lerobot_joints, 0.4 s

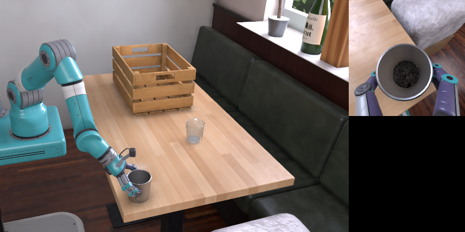R joints 62 42 118 118 36 -77, 367 -380 811, 63 -33 -70, -46 -89 0, 77, tips 0 -51 123, 10 39 123, -10 42 123. Torso joints 495. Camera 76 -1326 1600, 34 81 -47, 93 -36 6
{"j1.pos": 61.9, "j2.pos": 42.2, "j3.pos": 117.5, "j4.pos": 118.3, "j5.pos": 35.6, "j6.pos": -76.8, "grip.pos": 73, "thumb_x.pos": 0.0, "thumb_y.pos": -51.1, "thumb_z.pos": 122.5, "index_x.pos": 9.7, "index_y.pos": 39.1, "index_z.pos": 123.1, "middle_x.pos": -9.7, "middle_y.pos": 42.2, "middle_z.pos": 123.1, "t1.pos": 494.6}

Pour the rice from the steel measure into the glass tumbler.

{"j1.pos": 61.9, "j2.pos": 42.2, "j3.pos": 117.5, "j4.pos": 118.4, "j5.pos": 35.6, "j6.pos": -76.8, "grip.pos": 51, "thumb_x.pos": 0.0, "thumb_y.pos": -19.9, "thumb_z.pos": 120.0, "index_x.pos": 9.7, "index_y.pos": 18.7, "index_z.pos": 120.6, "middle_x.pos": -9.7, "middle_y.pos": 20.7, "middle_z.pos": 121.1, "t1.pos": 494.6}
